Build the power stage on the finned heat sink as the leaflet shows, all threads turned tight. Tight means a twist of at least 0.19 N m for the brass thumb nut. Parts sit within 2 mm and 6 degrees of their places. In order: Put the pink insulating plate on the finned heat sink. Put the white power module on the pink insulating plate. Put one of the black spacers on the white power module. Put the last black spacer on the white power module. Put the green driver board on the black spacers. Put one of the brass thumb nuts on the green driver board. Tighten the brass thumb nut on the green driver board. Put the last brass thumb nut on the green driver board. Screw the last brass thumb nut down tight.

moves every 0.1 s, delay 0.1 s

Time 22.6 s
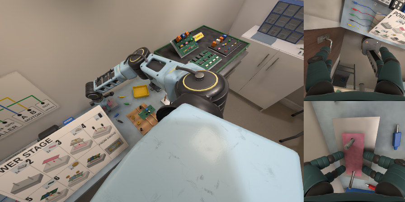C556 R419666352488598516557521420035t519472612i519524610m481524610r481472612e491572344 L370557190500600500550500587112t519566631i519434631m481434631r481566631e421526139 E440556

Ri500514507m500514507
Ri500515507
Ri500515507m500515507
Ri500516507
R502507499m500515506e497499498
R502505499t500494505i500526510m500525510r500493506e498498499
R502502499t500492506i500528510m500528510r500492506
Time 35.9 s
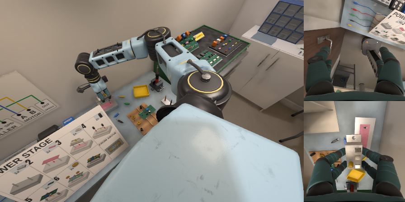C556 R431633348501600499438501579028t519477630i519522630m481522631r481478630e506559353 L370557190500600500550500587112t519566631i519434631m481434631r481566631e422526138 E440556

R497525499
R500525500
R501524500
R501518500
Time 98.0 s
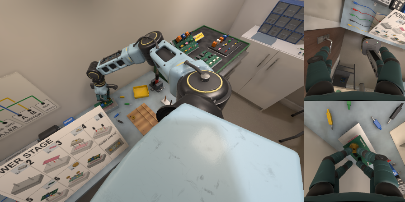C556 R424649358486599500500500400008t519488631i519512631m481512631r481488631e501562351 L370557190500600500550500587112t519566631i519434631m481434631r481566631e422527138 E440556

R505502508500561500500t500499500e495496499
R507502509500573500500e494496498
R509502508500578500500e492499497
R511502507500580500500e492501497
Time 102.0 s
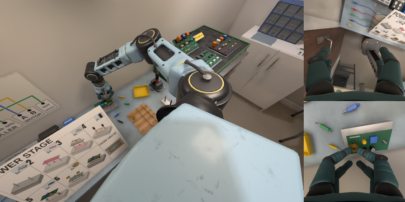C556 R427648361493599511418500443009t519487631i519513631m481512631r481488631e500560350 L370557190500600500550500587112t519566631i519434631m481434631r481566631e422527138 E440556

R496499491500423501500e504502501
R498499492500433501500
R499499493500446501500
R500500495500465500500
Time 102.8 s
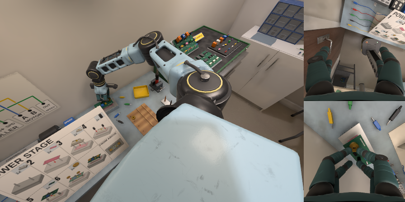C556 R425649358487599499507500400009t519487631i519513631m481512631r481488631e501562351 L370558190500600500550500587112t519566631i519434631m481434631r481566631e422527138 E440556

hold
R502503500
R502505500500502501500
R502505501500512501500
R502503503500526500500
R503502506500545500500e496497500
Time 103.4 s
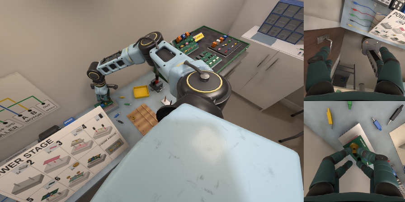C556 R425650358486599499504500400009t519487631i519513631m481512631r481488631e502562351 L370558190500600500550500587112t519566631i519434631m481434631r481566631e422527138 E440556

R504502508500562500500
R507502508500572500500
R509502508500577500500
R510502506500579500500e491500496
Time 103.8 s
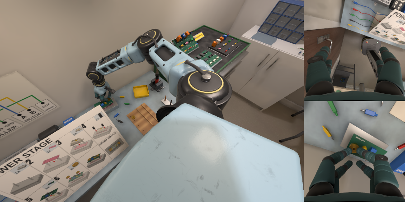C556 R425648360488599507448500414009t518487631i519512631m481512631r481488631e501560351 L370557190500600500550500587112t519566631i519434631m481434631r481566631e422526138 E440556

R511502504500580500500i500500501e489499495
R512502502500580500500
R513502500501580500500
R512502498501580500500
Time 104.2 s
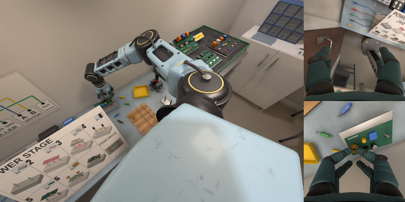C556 R428649362498599513401500484009t518488631i519512631m481512631r481488631e498560350 L370557190500600500550500587112t519566631i519434631m481434631r481566631e421527138 E440556

R512502495501580500500e492505496
R511502493500580500500e492504496
R509502492500580500500e493504496
R507502490500580499500e493505496
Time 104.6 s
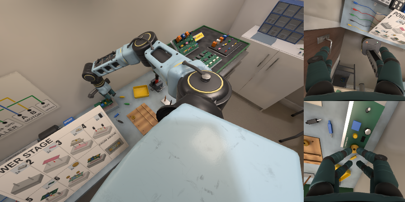C556 R432649361509599510425500566008t518488631i519512631m481512631r481488631e496561349 L370557190500600500550500587112t519566631i519434631m481434631r481566631e421527138 E440556

R505502489500580499500e495506496
R503502488500580499500t500499500i500501500e497506497
R501502488500580499500e499505498
R498502489500580500500e501504500
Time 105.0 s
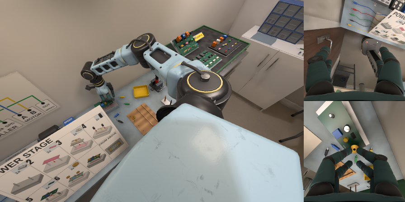C556 R433649358513599500502500600009t519488631i519513631m481512631r481488631e495563348 L370557190500600500550500587112t519566631i519434631m481434631r481566631e422527138 E440556

R497502490500578500500e503504501
R496502492499568500500e503503501
R497501494499554500500
R498498496499535500500
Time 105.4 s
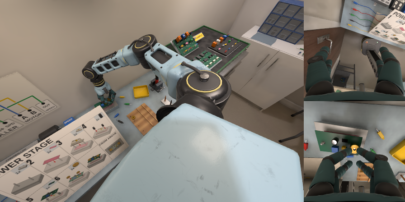C556 R432649355508599490576500565009t518487631i519512631m481512631r481488631e496563348 L370558190500600500550500587112t519566631i519434631m481434631r481566631e422527138 E440556

R500496498499517499500
R502495500499496499500
R504496502500477500500
R506498503500456500500
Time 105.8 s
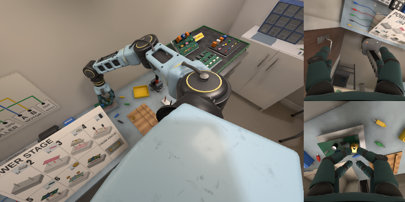C556 R431649354506599487591500542010t518487631i519513631m481512631r481488631e497563349 L370558190500600500550500587112t519566631i519434631m481434631r481566631e422527138 E440556

R507499506500439500500
R507499508500428500500e493498498
R506499509500423500500e494496499
R504499510500422500500e496495499
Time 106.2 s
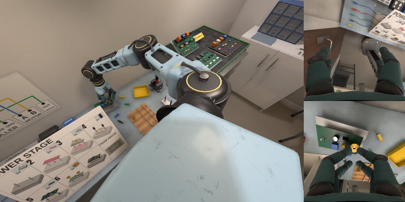C556 R433648356512599493553500585010t518487631i519513631m481512631r481488631e496563348 L370558190500600500550500587112t519566631i519434631m481434631r481566631e422527138 E440556

R502499511500421500500e498496500
R499499510500421500500e498497500
R497500509500421500500e501497501
R495500508500421500500e503497502
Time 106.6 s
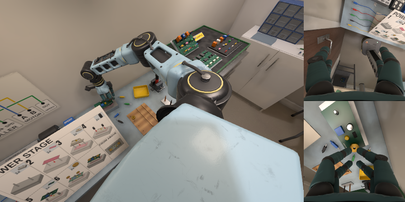C556 R433648359513599504469500595010t518487631i519513631m481512631r481488631e496561348 L370557190500600500550500587112t519566631i519434631m481434631r481566631e422527138 E440556

R493500507500421500500e504498502
R492499506500421500500e506499503
R491499503500421500500e506498503
R491500500501421500500e506499503
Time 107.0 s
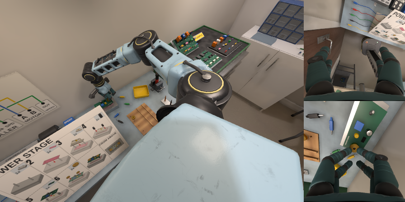C556 R431648362505599512407500537010t518487631i519513631m481512631r481488631e497560349 L370557190500600500550500587112t519566631i519434631m481434631r481566631e422527138 E440556

R490499498501421500500e505499502
R491499496500421500500e506500502
R492499494500421500500e505501502
R494500492500421500500e505503502
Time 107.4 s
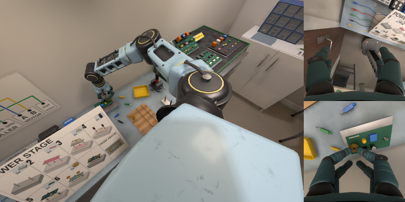C556 R427648362494599512412500453010t518487631i519513631m481512631r481488631e500560350 L370558190500600500550500587112t519566631i519434631m481434631r481566631e422527138 E440556

R496499491500423501500e504503502
R498499491500433501500
R499500493500446501500
R500503495500465500500
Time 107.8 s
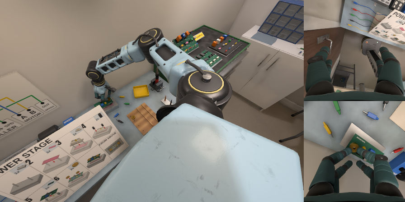C556 R425647359487599503476500403010t518487631i519513631m481512631r481488631e502560351 L370557190500600500550500587112t519566631i519434631m481434631r481566631e422526138 E440556

R501506498500484500500
R501505500500505500500
R502503503500524500500
R503502506500545500500e496498498
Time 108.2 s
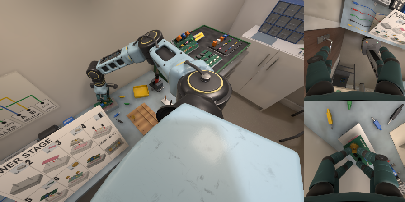C556 R425648358486599499503500400010t518487631i519513631m481512631r481488631e501561351 L370557190500600500550500587112t519566631i519434631m481434631r481566631e422526138 E440556

R504502508500561500500t500501500i500499500e495497498
R506502508500572500500e494498498
R508502508501577500500e492499497
R510502507501580500500e492501497
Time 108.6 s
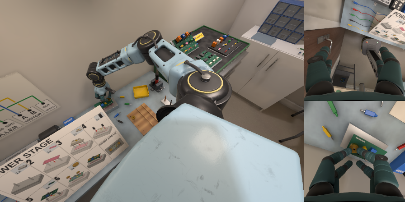C556 R425649360488599507449500414010t518487631i519513631m481512631r481488631e500561351 L370558190500600500550500587112t519566631i519434631m481434631r481566631e421527138 E440556

R511502505501580500500t501501500e491501496
R512502503501580500500e490502495
R513502500501580500500e489501495
R513502498501581500500
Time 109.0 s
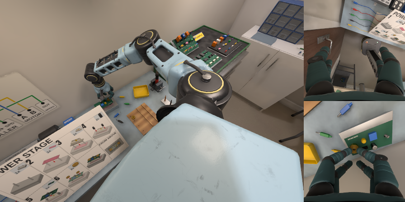C556 R428649362498599513401500484009t518488631i519513631m481512631r481488631e498560350 L370557190500600500550500587112t519566631i519434631m481434631r481566631e421527138 E440556

R512502496501581500500
R511502494500581500500
R509502492500580500500e494506496
R507502490500580500500e495505497
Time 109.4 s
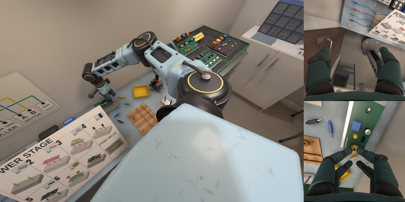C556 R432649361509599510425500566008t519488631i519513631m481512631r481488631e496562349 L370557190500600500550500587112t519566631i519434631m481434631r481566631e422527138 E440556

R505502489501580499500t500499501e494504496
R503502489500580499500e497505498
R501502489500580499500e499505498
R498502490500580499500e501504499
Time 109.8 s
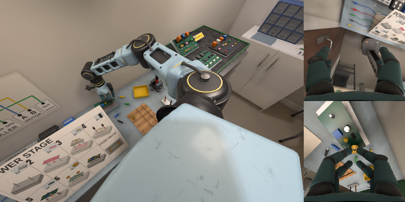C556 R433649358513599500502500600008t519489631i519513631m481512631r481488631e495563348 L370557190500600500550500587112t519566631i519434631m481434631r481566631e422527138 E440556

R497502490500578499500t501498500e502503500
R496502492500568499500
R496501494499555499500t501497500
R498499496499536500500
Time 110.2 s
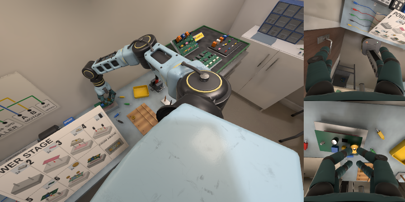C556 R432649355509599490576500565008t519488631i519512631m481512631r481488631e496563348 L370557190500600500550500587112t519566631i519434631m481434631r481566631e421527138 E440556

R499496498t500498501i500500501
R501495499t499499501i500501501
Rt499501500
hold
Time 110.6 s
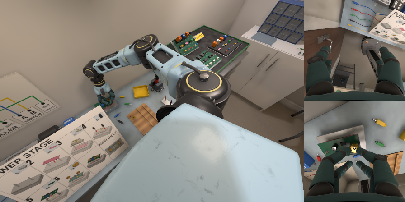C556 R431649354505599487592500539010t519486631i519512631m481512631r481488631e498563349 L370558190500600500550500587112t519566631i519434631m481434631r481566631e422527138 E440556

hold
Ri500500499
hold
R501500499500498500500
R502500500500488500500
R504500501500474500500
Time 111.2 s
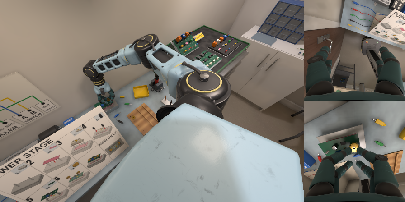C556 R431648354505599487592500539010t519487631i519513631m481512631r481488631e498563349 L370558190500600500550500587112t519566631i519434631m481434631r481566631e422527138 E440556

R506499504500455500500
R508499506500439500500e493498497
R507499508500428500500e493496497
R506499510500424500500e494496498
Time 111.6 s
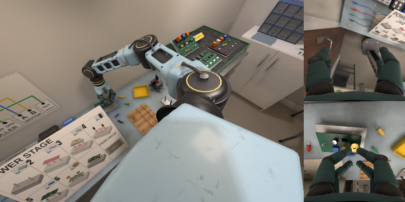C556 R432648355510599490569500572010t519487631i519513631m481512631r481488631e497564348 L370558190500600500550500587112t519566631i519434631m481434631r481566631e422527138 E440556

R504500510500422500500e496497499
R502500511500421500500e498498500
R499499510500421500500e499497500
R497499509500421500500e500497501
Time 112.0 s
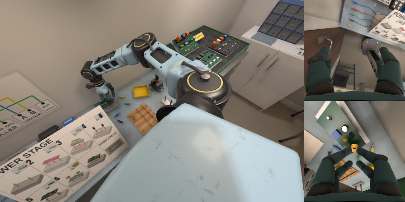C556 R433648358513599501491500600010t519487631i519513631m481512631r481488631e496562348 L370557190500600500550500587112t519566631i519434631m481434631r481566631e422527138 E440556

R495499508500421500500e502497502
R493500507500421500500e503497502
R491499505500421500500
R491499503500421500500
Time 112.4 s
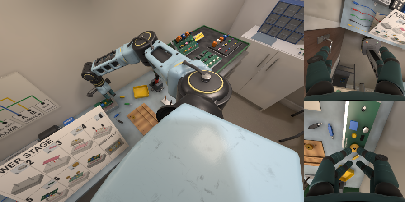C556 R432648361508599511418500557010t519487631i519513631m481512631r481488631e497561349 L370557190500600500550500587112t519566631i519434631m481434631r481566631e422527138 E440556

R491500501500421500500
R491500498500421500500e508499503
R491499496500421501500e506499503
R492499494500421501500e505498502
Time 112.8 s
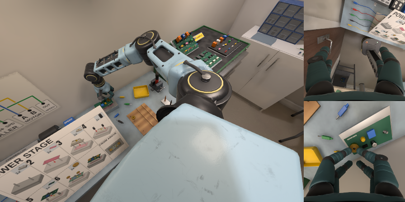C556 R428648362497599513404500473010t519487631i519513631m481512631r481488631e499561350 L370558190500600500550500587112t519566631i519434631m481434631r481566631e422527138 E440556

R494499492500420501500
R496500491500423501500
R498500492501433501500
R499500493501447501500
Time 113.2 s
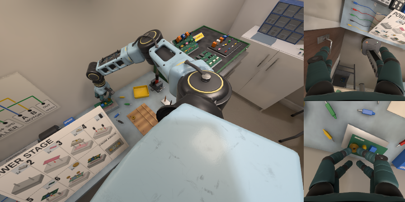C556 R425649360488599505459500409010t519487631i519513631m481512631r481488631e501561351 L370558190500600500550500587112t519566631i519434631m481434631r481566631e422527138 E440556

R500503495500466500500
R500505497500484500500
R501505500500504500500
R502503503500523500500e496499499
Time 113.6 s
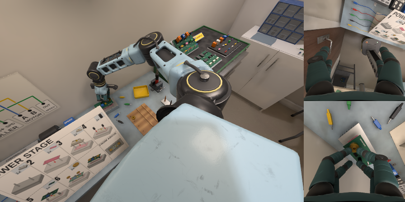C556 R425650358486599499504500400010t519487631i519513631m481512631r481488631e501562351 L370558190500600500550500587112t519566631i519434631m481434631r481566631e422527138 E440556

R503502506500545500500
R504502508500562500500i500500501
R506502509500573500500e494498498
R509502508500577500500t501501500e492498498
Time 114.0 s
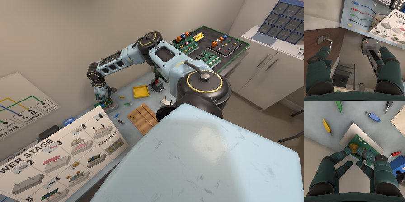C556 R425650360487599504467500406009t518487631i519512631m481512631r481488631e501562351 L370558190500600500550500587112t519566631i519434631m481434631r481566631e422527138 E440556

R511502507500579500500i500501501e490499497
R512502505501580500500e490501496
R512502503501580500500e492503496
R512502501501581500500e490503495
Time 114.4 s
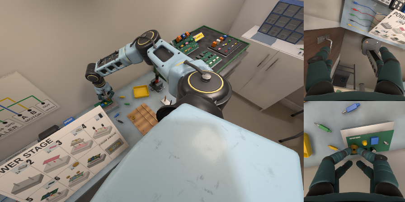C556 R427650362495599512407500463008t519488631i519512631m481512631r481488631e499561350 L370558190500600500550500587112t519566631i519434631m481434631r481566631e421527138 E440556

R512502499501581500500e491504495
R512502496501580500500e490504495
R511502494501580500500e493505496
R510502492500580499500e493505496
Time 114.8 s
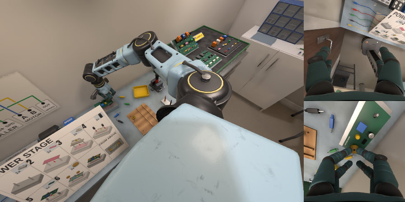C556 R431649362506599512412500548008t519488631i519512631m481512631r481488631e496561349 L370558190500600500550500587112t519566631i519434631m481434631r481566631e421527138 E440556

R508502491500581499500t500499501i500502501e494506496
R506502490500581499500e496506497
R504502489500580499500e497504498
R502502489500580499500
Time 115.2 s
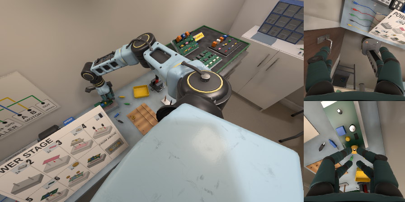C556 R433649359513599502481500598009t519488631i519512631m481512631r481488631e495562348 L370557190500600500550500587112t519566631i519434631m481434631r481566631e422527138 E440556

R499502490500580499500i500501500
R497502491500578499500t500500499
R496502492499568499500
R497501494499555500500t499500499
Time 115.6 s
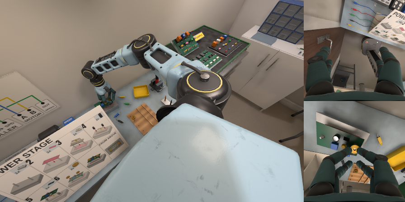C556 R432649355510599492562500578010t519487632i519513631m481512631r481488631e496563348 L370557190500600500550500587112t519566631i519434631m481434631r481566631e422527138 E440556

R499498496499536500500
R500496498500517500500i500501501e501496501
R502495500500496500500
R504496502500477500500
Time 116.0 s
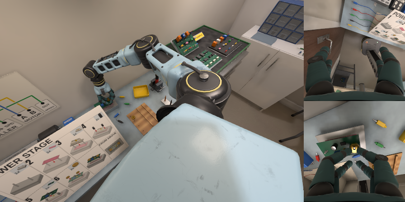C556 R431649354506599487591500541010t518487631i519513631m481512631r481488631e497563349 L370557190500600500550500587112t519566631i519434631m481434631r481566631e422526138 E440556

R506498503500456500500i500499500
R507499506500439500500
R507499508500428500500e492498497
R506499510500424500500e493496498
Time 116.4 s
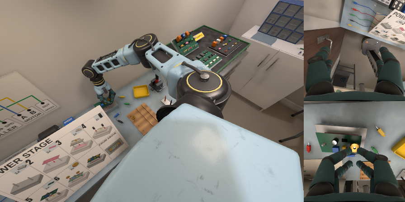C556 R432648355510599491569500573010t518487631i519513631m481512631r481488631e497563348 L370557190500600500550500587112t519566631i519434631m481434631r481566631e422526138 E440556

R504499510500422500500e495496499
R502499510500421499500e497497499
R499499510500421499500e498497499
R497500510500421500500e501497501
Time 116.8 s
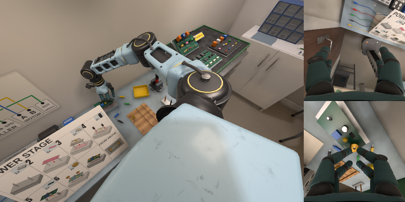C556 R433648358513599501491500600010t518487631i519513631m481512631r481488631e496561348 L370557190500600500550500587112t519566631i519434631m481434631r481566631e422526138 E440556

R495500509500421500500e504498502
R493500507500421500500e504497502
R492499505500421500500e505497502
R491499503500421500500e506498503
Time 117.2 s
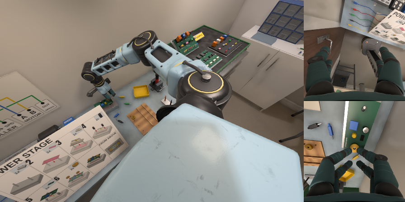C556 R432648362508599511418500557010t518487631i519513631m481512631r481488631e497560349 L370557190500600500550500587112t519566631i519434631m481434631r481566631e422526138 E440556

R491500500500421500500e507499503
R490499498500421500500e508500503
R491499496500421501500e507500503
R492499494500421501500e506500502
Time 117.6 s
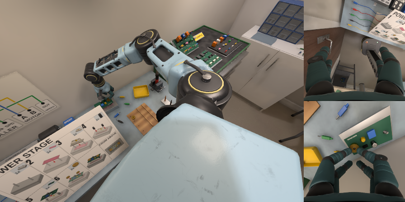C556 R428648362497599513404500473010t518487631i519513631m481512631r481488631e499560350 L370557190500600500550500587112t519566631i519434631m481434631r481566631e422527138 E440556

R494499492500421501500
R496500491500423500500
R498500492501433500500
R499500492500446501500
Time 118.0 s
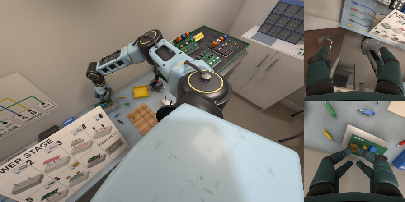C556 R425649360488599505459500409010t518487631i519513631m481512631r481488631e501561351 L370558190500600500550500587112t519566631i519434631m481434631r481566631e422527138 E440556

R500499495500465501500
hold
hold
hold
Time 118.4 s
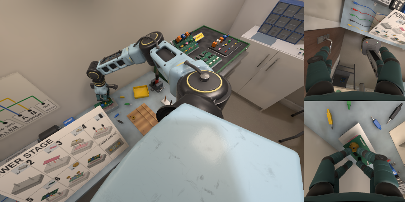C556 R425649358486599499505500400010t518487631i519513631m481512631r481488631e502562351 L370558190500600500550500587112t519566631i519434631m481434631r481566631e422527138 E440556

hold
hold
R501503499
R501506500500502500500
R501506501500512500500e495500498
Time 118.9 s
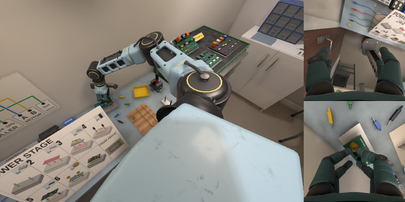C556 R425649358486599499507500400010t518487631i519513631m481512631r481488631e502562351 L370558190500600500550500587112t519566631i519434631m481434631r481566631e422527138 E440556

R502503504500526500500e495498499
R503502506500545500500t501500501e496496499
R504502508500561500500
R506502509500572500500
